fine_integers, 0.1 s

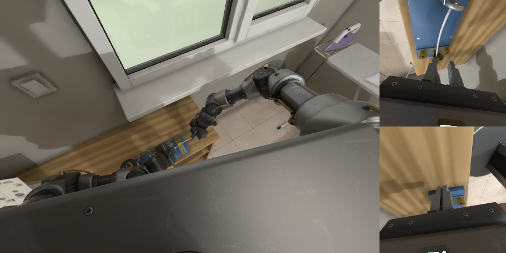R 418 -111 59, -4 31 -95, -96 -28 -5, 2. L 364 21 110, 54 -33 -78, 84 28 46, 26. Base. Camera 110 -15 848, 43 -10 -90, -24 -97 0
41808,-11134,5860,-23248,17222,3225,230,36439,2057,10996,15676,19020,1190,2561,0,0,0

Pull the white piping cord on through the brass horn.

42686,-14001,4817,-23318,17317,3288,50,36344,2136,11429,15659,19018,1201,2561,-2,0,2
